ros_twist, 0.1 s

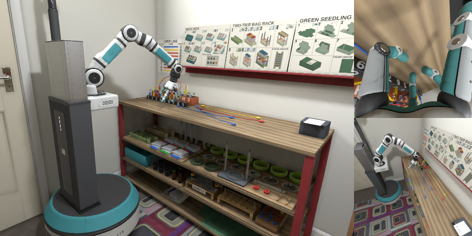R 582 -123 842, -11 25 -96, -9 96 26, 40, tips 0 -28 133, 112 -36 130, 17 23 133, -17 22 133, -113 -36 129. Base. Camera -623 -1312 1173, 71 65 -27, 68 -74 2

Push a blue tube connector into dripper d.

twist: {linear: {x: -0.038, y: -0.061, z: -0.083}, angular: {x: 0.00, y: 0.00, z: 0.00}}
gripper: {position: 0.040}
thumb: {thumb_x: 0.000, thumb_y: 0.000, thumb_z: 0.000}
index: {index_x: 0.000, index_y: 0.000, index_z: 0.000}
middle: {middle_x: 0.000, middle_y: 0.000, middle_z: 0.000}
ring: {ring_x: 0.000, ring_y: 0.000, ring_z: 0.000}
little: {little_x: 0.000, little_y: 0.000, little_z: 0.000}
cmd_vel: {linear: {x: 0.000, y: 0.000}, angular: {z: 0.00}}
